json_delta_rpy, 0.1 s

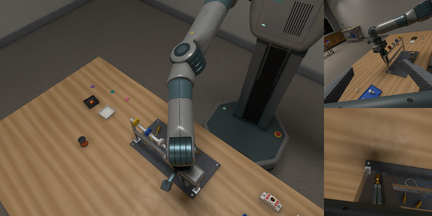R 757 -24 94, -11 1 -99, -12 -99 0, 15. L 538 317 346, 58 -77 -27, -82 -55 -18, 128. Camera 1036 132 927, -47 -39 -79, -59 81 -5

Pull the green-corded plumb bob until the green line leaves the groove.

{"right": {"position": {"x": 3.5, "y": -0.4, "z": 13.1}, "rotation": {"roll": 0.0, "pitch": -0.6, "yaw": 0.0}, "grip": 0.00}}
